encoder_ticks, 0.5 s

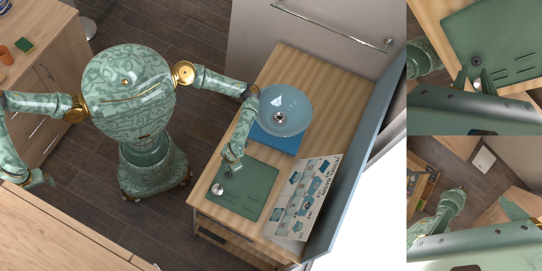R joints 15 132 -4 105 164 -103 41, 345 -454 373, 0 0 -100, 0 -100 0, 110. L joints 67 61 -66 108 -141 114 -76, 444 322 102, -1 0 -100, 99 14 0, 30. Torso joints 357. Base. Camera 971 -50 1808, -38 17 -91, 36 93 2
2215,3551,2000,3245,3913,877,2509,110,2813,2740,1302,3279,445,3347,1186,30,357,0,0,2048

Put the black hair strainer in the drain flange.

2214,3550,2001,3245,3913,876,2509,110,2799,2717,1296,3251,435,3322,1193,30,357,0,0,2048
